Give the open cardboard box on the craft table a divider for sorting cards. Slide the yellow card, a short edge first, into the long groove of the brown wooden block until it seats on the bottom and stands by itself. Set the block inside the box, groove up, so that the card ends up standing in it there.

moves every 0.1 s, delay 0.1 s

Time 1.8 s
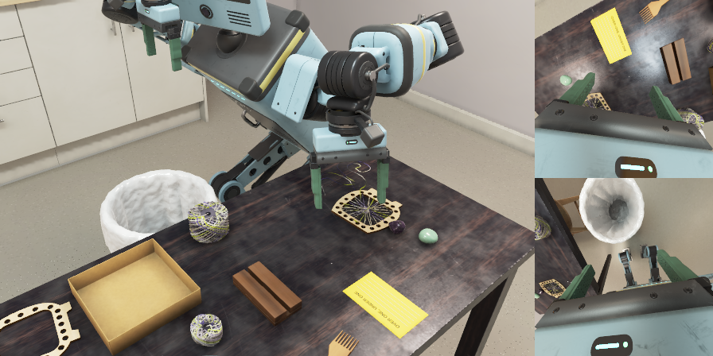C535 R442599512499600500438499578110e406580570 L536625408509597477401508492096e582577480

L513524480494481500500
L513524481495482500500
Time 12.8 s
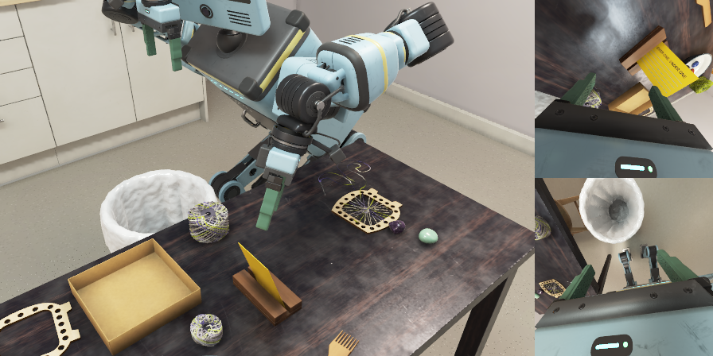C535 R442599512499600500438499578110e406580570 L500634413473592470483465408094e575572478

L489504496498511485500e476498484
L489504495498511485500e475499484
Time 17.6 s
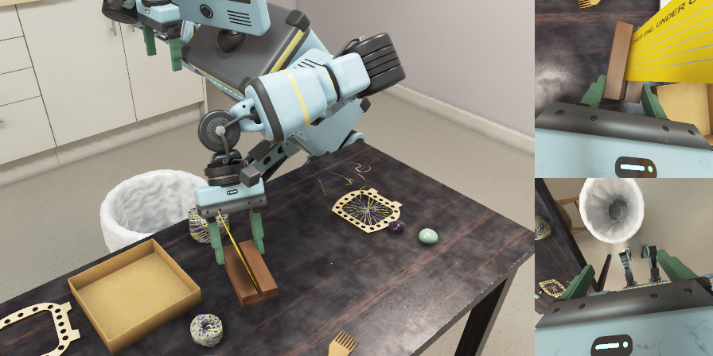C535 R442599512499600500438499578110e406580570 L489643397515587452405499469060e549580456

L479489498500519500500
L479493498500518500500
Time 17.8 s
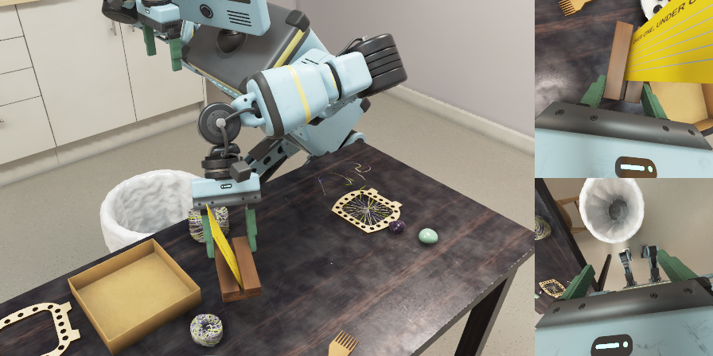C535 R442599512499600500438499578110e406580570 L486641397510587451402500479060e549580456

L478495498500519500500
L478496498500519500500
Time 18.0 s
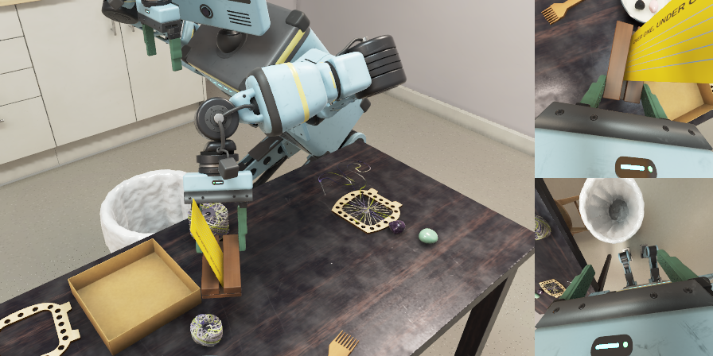C535 R442599512499600500438499578110e406580570 L480639396502587450400500496060e549580456

L477498498499519500500
L477500499499519500500
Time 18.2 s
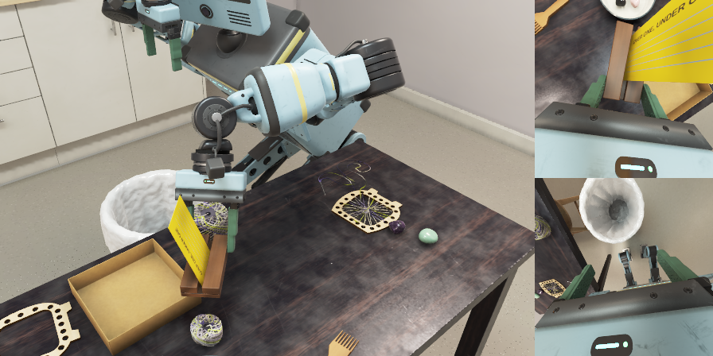C535 R442599512499600500438499578110e406580570 L475638396495587451401500511060e548581455

L477501499500519500500
L477502499500519501500
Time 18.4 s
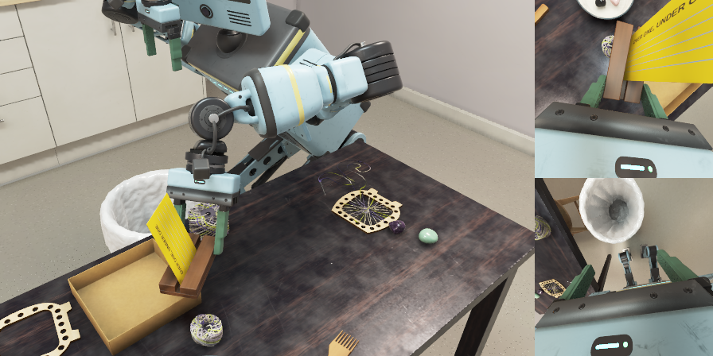C535 R442599512499600500438499578110e406580570 L470638395488587451403500525060e547582454

L477504499500519501500
L478505499500519500500
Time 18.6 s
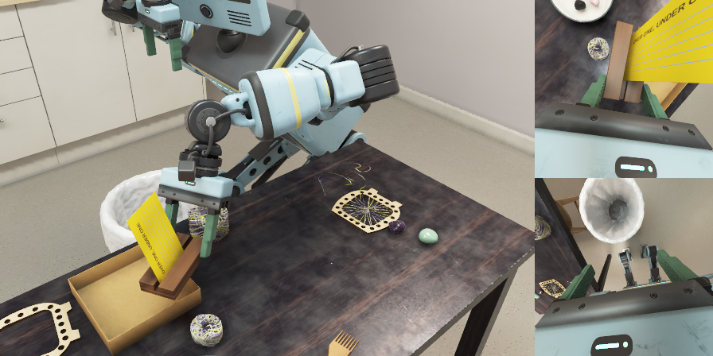C535 R442599512499600500438499578110e406580570 L465638395481587454408500539060e546584453

L478506500500519500500
L479506500500519500500
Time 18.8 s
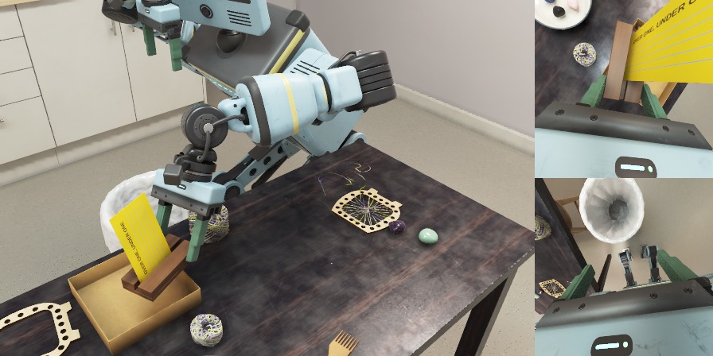C535 R442599512499600500438499578110e406580570 L462639395476587456412500548060e544586451

L481506500500517500500
L483506500500515500500
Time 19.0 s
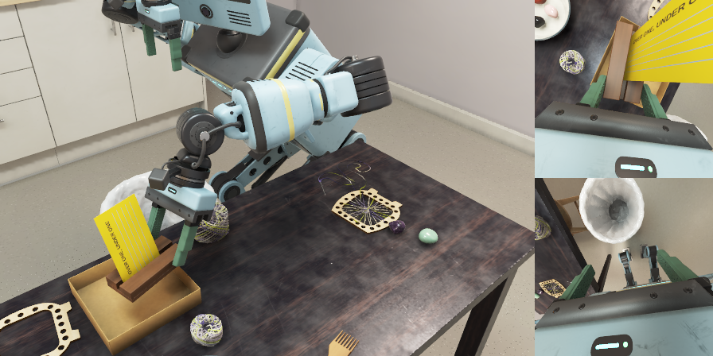C535 R442599512499600500438499578110e406580570 L456641395469587461422500563060e543588450

L487505500500512501500
L493503500500507501500
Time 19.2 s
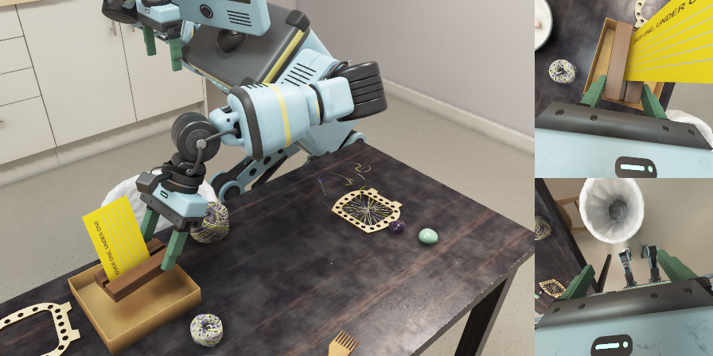C535 R442599512499600500438499578110e406580570 L452642395465587465430500572060e541589449

L497501500500503500500
hold
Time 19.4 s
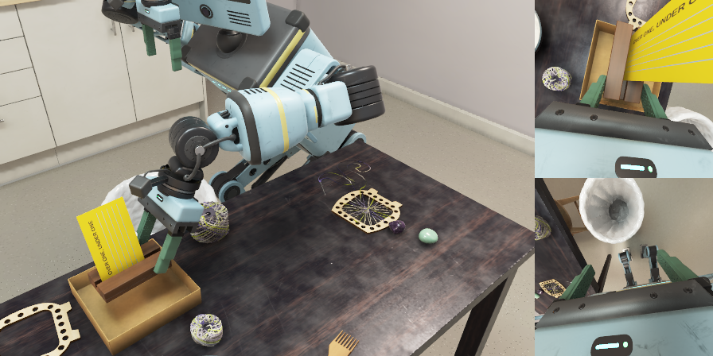C535 R442599512499600500438499578110e406580570 L451643395462587468435500576060e540590448

hold
hold
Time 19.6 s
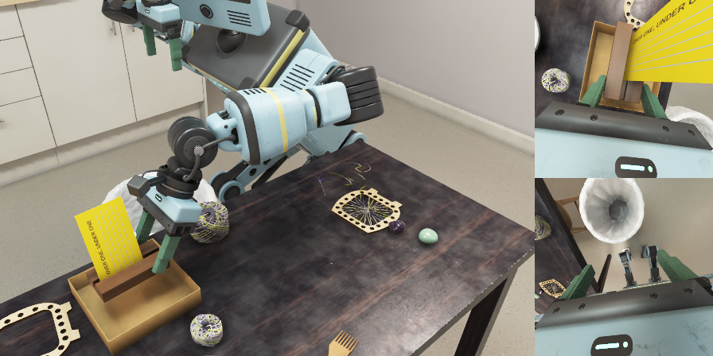C535 R442599512499600500438499578110e406580570 L450643395462587468435500576060e539590448

L500503501
L500506501499501501500
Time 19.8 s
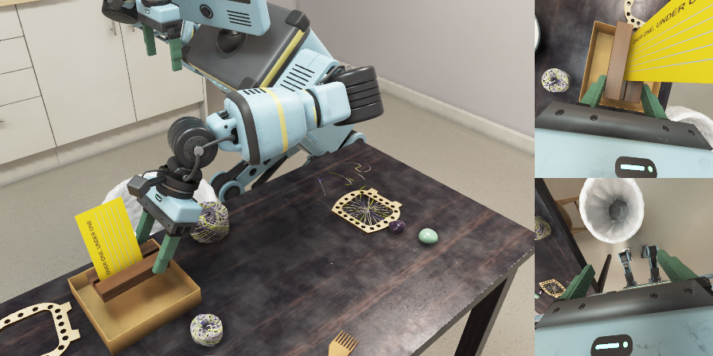C535 R442599512499600500438499578110e406580570 L450643395462587468435500576060e539590448

L499512500
L499517500
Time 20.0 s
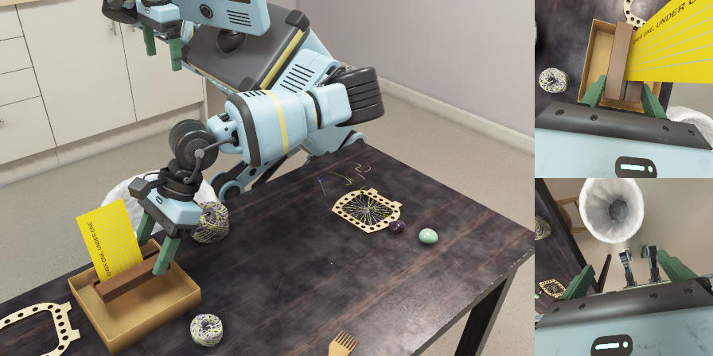C535 R442599512499600500438499578110e406580570 L450645395461586468436500577060e540591448

L499520501
L499521501499501500500
